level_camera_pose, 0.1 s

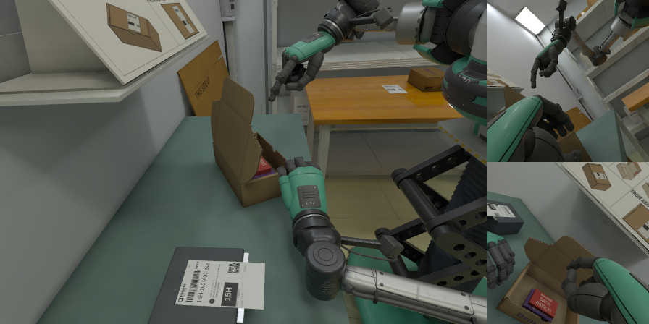R 102 194 565, -20 98 -5, -92 -21 -32, 0, tips 33 78 94, 29 110 121, 6 40 64, -10 38 59, -22 37 55. L 103 338 434, 2 56 83, 1 83 -56, 28, tips 15 -26 124, 21 -68 125, 4 -68 125, -12 -69 121, -28 -71 109. Base. Camera 1201, -4 54 84, 100 7 0
R526549391480598495408479468000t500500500i500500500m500500500r500500500l500500500 L526584359502556583501583444028t500500500i500500500m500500500r500500500l500500500 B500500500

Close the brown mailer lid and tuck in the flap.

R530556400486599493415484449000m500501499r500500501l500500501 L526581358502556583501583444031t500502500i500498500m500498500r500499500l500499500
